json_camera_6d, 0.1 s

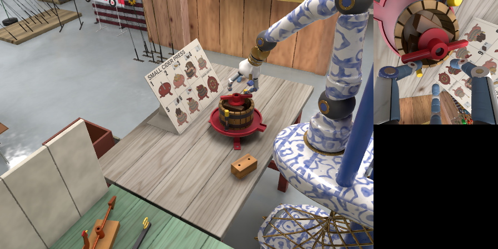R 220 -158 1321, -26 57 78, -76 -62 19, 66, tips 0 -40 146, 36 20 147, -36 21 147. Base. Camera 914, -8 -78 -62
{"arm": {"position": [0.220, -0.158, 1.321], "rotation": [-0.594, 0.540, -0.596, -0.759, -0.621, 0.195], "gripper": 0.066, "thumb": [0.000, -0.040, 0.146], "index": [0.036, 0.020, 0.147], "middle": [-0.036, 0.021, 0.147]}, "base": [0.000, 0.000, 0.000]}

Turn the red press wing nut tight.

{"arm": {"position": [0.218, -0.130, 1.289], "rotation": [-0.593, 0.541, -0.596, -0.761, -0.617, 0.198], "gripper": 0.068, "thumb": [0.000, -0.042, 0.147], "index": [0.037, 0.021, 0.147], "middle": [-0.036, 0.021, 0.147]}, "base": [0.000, 0.000, 0.000]}
